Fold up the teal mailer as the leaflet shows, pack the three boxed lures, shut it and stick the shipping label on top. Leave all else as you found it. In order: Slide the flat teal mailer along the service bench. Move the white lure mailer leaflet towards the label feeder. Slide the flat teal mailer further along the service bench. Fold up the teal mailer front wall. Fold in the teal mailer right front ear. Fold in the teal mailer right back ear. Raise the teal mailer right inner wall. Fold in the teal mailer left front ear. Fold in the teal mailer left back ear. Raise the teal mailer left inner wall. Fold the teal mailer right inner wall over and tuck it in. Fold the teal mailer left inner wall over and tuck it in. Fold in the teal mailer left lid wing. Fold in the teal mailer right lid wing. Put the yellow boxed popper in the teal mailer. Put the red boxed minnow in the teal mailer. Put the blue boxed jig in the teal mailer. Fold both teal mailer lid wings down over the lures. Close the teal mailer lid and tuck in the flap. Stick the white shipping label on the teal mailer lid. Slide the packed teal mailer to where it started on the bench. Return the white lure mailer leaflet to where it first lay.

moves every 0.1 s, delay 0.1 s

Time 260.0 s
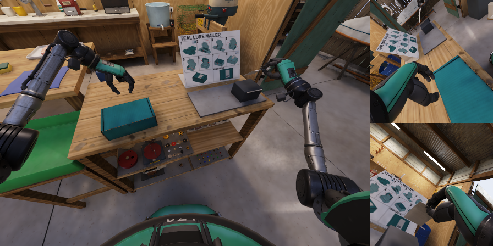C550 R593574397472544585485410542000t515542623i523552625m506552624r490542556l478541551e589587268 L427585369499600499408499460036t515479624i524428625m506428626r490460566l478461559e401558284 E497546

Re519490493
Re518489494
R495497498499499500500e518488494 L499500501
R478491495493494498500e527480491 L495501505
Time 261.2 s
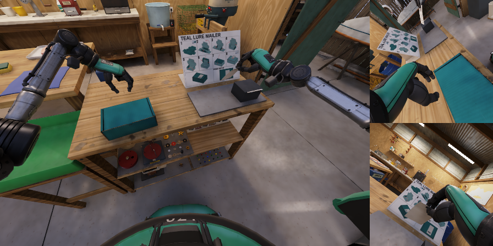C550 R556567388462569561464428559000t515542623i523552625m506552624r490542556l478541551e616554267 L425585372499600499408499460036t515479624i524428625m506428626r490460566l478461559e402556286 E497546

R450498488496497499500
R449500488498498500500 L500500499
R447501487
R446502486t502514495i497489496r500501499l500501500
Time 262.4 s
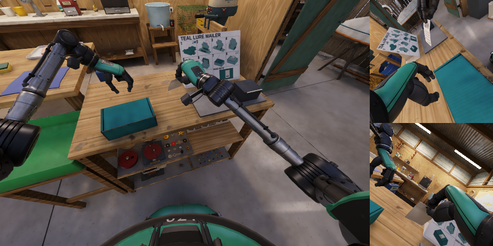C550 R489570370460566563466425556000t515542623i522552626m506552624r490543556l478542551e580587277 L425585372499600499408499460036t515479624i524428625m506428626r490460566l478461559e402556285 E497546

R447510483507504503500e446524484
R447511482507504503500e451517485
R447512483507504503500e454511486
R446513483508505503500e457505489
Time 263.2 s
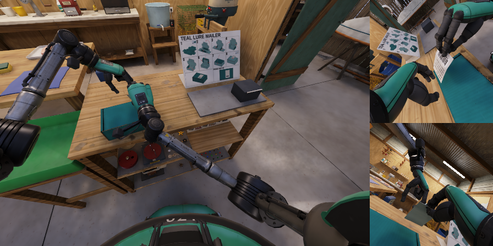C550 R444580356464548580479412543000t515542623i522552626m506552624r490543556l478542551e541597270 L425585372499600499408499460036t515479624i524428625m506428626r490460566l478461559e402556285 E497546

R486503496
hold
hold
hold
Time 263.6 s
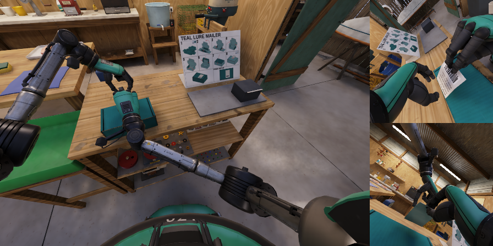C550 R435582353465544583482410540000t515542623i522552626m506552624r490543556l478542551e536594273 L425585372499600499408499460036t515479624i524428625m506428626r490460566l478461559e402556285 E497546

hold
R501508499e505498504
R502516498e508497508
R502517499e507496509
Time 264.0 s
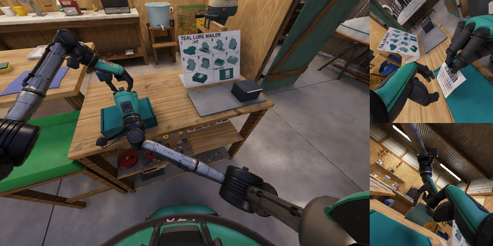C550 R435583353465544583482410540000t515542623i522552626m506552624r490543556l478542551e537593273 L425585372499600499408499460036t515479624i524428625m506428626r490460566l478461559e402556285 E497546

R501513500e504497507
R501510500e503497505
R500510498e503497505
R502511495e505497506
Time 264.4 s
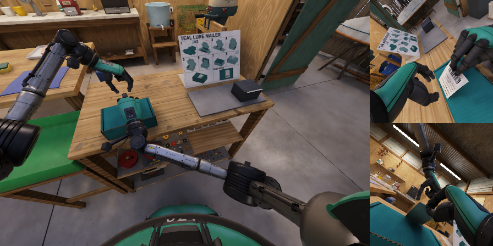C550 R436590353465544583482410540000t515542623i522552626m506552624r490543556l478542551e539592276 L425585372499600499408499460036t515479624i524428625m506428626r490460566l478461559e402556285 E497546

R503513492e507498506 L501501500
R504514491e506500502 L502505498
R504515491t501514495i499490495m499491496 L504511496
R503514492 L503515494
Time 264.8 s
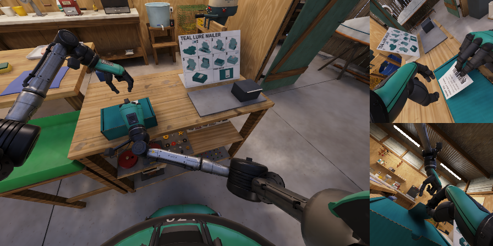C550 R437596349465544583482410540000t515542623i523552626m506552624r490543556l478542551e541592278 L425586371499600499408499460036t515479624i524428625m506428626r490460566l478461559e401558284 E497546

R502512493 L503515493
R502509495i497492496 L503514494
R502507497 L503512495
hold
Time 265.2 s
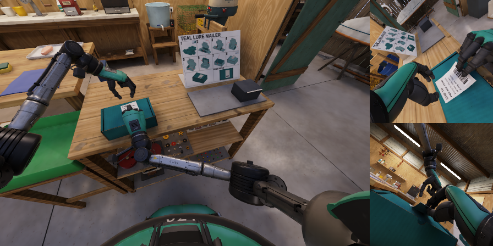C550 R438600347465544583482410540000t515542624i524551625m506552625r490543556l478542551e542593276 L427593369499600499408499460036t515479624i524428625m506428626r490460566l478461559e400562282 E497546

L500502499
hold
hold
Rt502518492i498489495m499488493 L501509498
Rt504528486i496484492m499484489 L502517496
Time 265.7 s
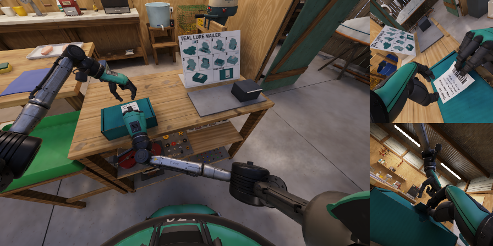C550 R438601347465544583482410540000t515542624i523551625m506553625r490543556l478542551e542593276 L427594368499600499408499460036t515479624i524428625m506428626r490460566l478461559e400562281 E497546

Rt504529485m498483489 L502519496
Rt503523490i496488495m499487492 L501514497
Rt501508497i498496498m500496498 L501512498
R500498500t500499500i499501500m501501500 L500510499
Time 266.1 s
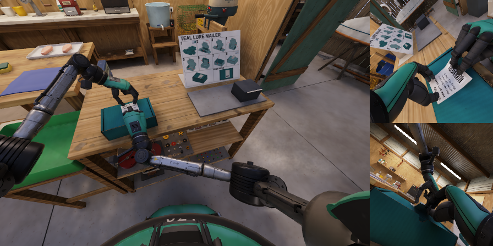C550 R438601347465544583482410540000t515542624i525551625m505552625r490543556l478542551e542593276 L427601367499600499408499460036t515479624i524428625m506428626r490460566l478461559e400566279 E497546

R500496500t500499500i500502500m501502500 L500507500
R499496501t500498500i500502500m500502500 L499507500
R499498501t500498500i500502500m500503500 Lm500499500
Rt500494500i500506500m500506500r500499501l500499501 L499506500m500498501
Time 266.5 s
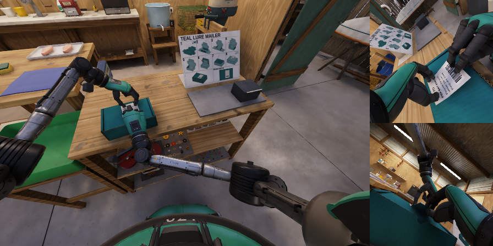C550 R438600347465544583482410540000t515540624i525553625m506554625r490543556l478542551e542593277 L427602367499600500408499460036t515479624i524428625m506429625r490460566l478461559e400566279 E497546

R500499501t500490500i499508500m500507500r500499502l500500503 L499497500
Rt500490500r500498506l500499504 L500488498
Rt500492500r500499504l501498506 L505487488
Ri500502500m500501500r500497504 L510494477
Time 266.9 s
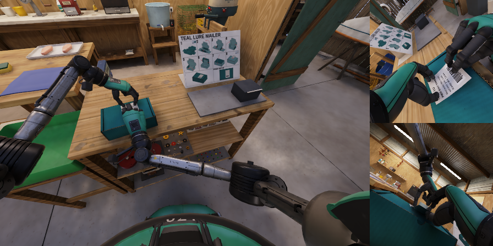C550 R438599347465544583482410540016t515530624i524561625m506561625r490542559l478542554e542593276 L427600366499600499408499460036t515479624i524428625m506427626r490460566l478461559e400565279 E497546

Rr500498503l500500502 L510506477m500501499
Rr500499503l500500502 L506513486
Rt500501501 L502513495
R500500500 L501509499
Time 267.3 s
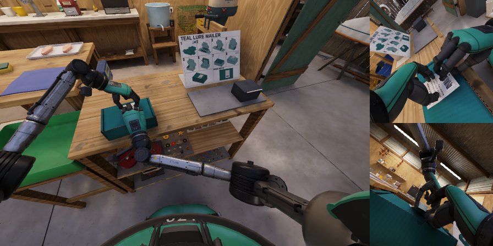C550 R438599347465544583482410540021t515526624i524563625m506562625r490539564l478540558e542593277 L431601359499600500408499460036t515479624i524428625m506428625r490460566l478461559e396569273 E497546

Rt500502500r500501501l501499501 L500506500m500499501
Rt500503500r500501501 L500507500
R501500498r500501501
R502499496t500503500
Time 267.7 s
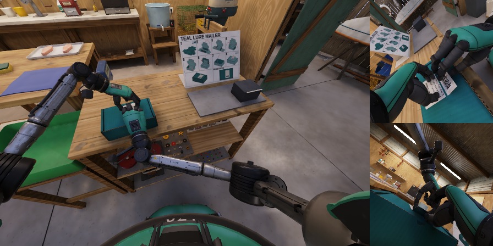C550 R438599347465544583482410540020t515527625i524563625m506562625r490540565l479539560e542593277 L431602359499600500408499460036t515479624i524428625m506428625r490460566l478461559e396570272 E497546

R502499494t500504499
R503498492t500505499 Li500499500m501498501
R503498490t500506498
R504498489 Lt498500500
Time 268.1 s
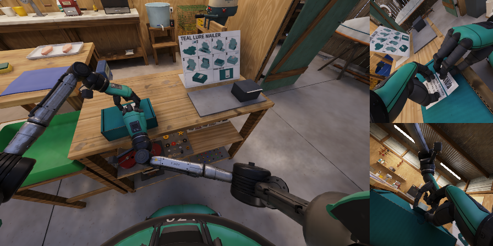C550 R439600345465544583482410540020t515527625i524563625m506562625r490540566l479539560e544594276 L431602359499600500408499460036t516479624i524428625m506429625r490460566l478461559e396569272 E497546

R504500490
R504501491t500499500 Lm500497501
R504500490 Lm500497502
R505500488 Lt497501500
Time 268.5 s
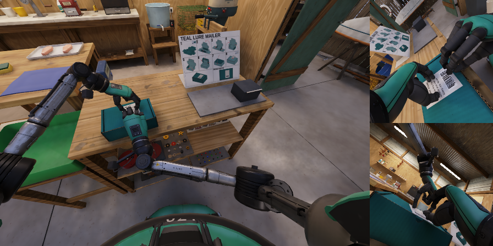C550 R441599341465544583482410540015t516532624i524563625m506562625r490540566l479539560e546595274 L431602359499600500408499460036t516479624i523428625m507428625r490460566l478461559e396570272 E497546

R507498483t500499501
R509496479e513504494
R511490474e515504493 Lm500496502
R512487473e515505491
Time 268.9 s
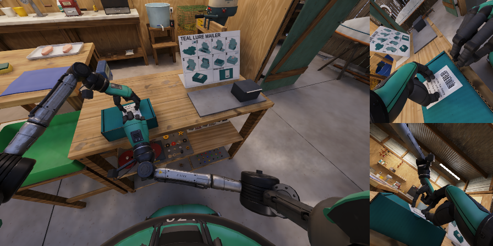C550 R444598334465544583482410540017t515531624i524563625m506562625r490540566l479539560e550597272 L431602359499600500408499460036t516479624i523428625m506429625r490460566l478461559e396570272 E497546

R508490482 Lt496500500m500495502
hold
Lt496500501
hold
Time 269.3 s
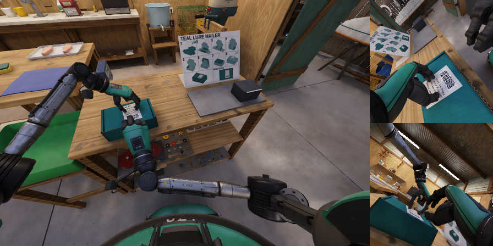C550 R447594326465544583482410540017t515531625i524563625m506562625r490540566l479539560e554598269 L431602359499600500408499460036t515479624i524427625m506428625r490460566l478461559e396570272 E497546

Lm500495502
Lt496502500m500495502
hold
R499501503
hold
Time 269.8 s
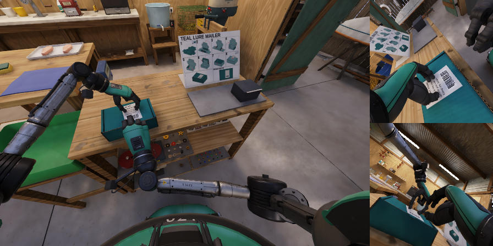C550 R447594326465544583482410540017t515531625i524563625m506562625r490540566l479539560e554598269 L431602359499600500408499460035t515478625i524427625m506428625r490460566l478461559e396570273 E497546

hold
Lm501494502
hold
L499503500499499500500t496503499
L498495498499495500500
L503490488500495500500t499501500
